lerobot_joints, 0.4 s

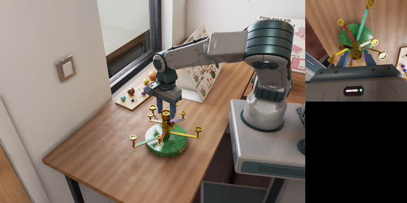R joints -73 47 -83 126 56 62 78, 436 70 155, 0 0 -100, 86 -51 0, 48. Torso joints 570. Base. Camera 338 831 758, 16 -80 -58, -98 -17 -3
{"j1.pos": -73.0, "j2.pos": 47.2, "j3.pos": -83.3, "j4.pos": 126.4, "j5.pos": 55.8, "j6.pos": 62.0, "j7.pos": 78.4, "grip.pos": 44, "t1.pos": 569.7, "forward.pos": 0.0, "left.pos": 0.0, "turn_left.pos": 0.0}

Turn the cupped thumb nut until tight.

{"j1.pos": -69.7, "j2.pos": 36.1, "j3.pos": -74.2, "j4.pos": 126.4, "j5.pos": 45.6, "j6.pos": 52.5, "j7.pos": 33.6, "grip.pos": 44, "t1.pos": 569.9, "forward.pos": 0.2, "left.pos": 0.0, "turn_left.pos": 0.0}
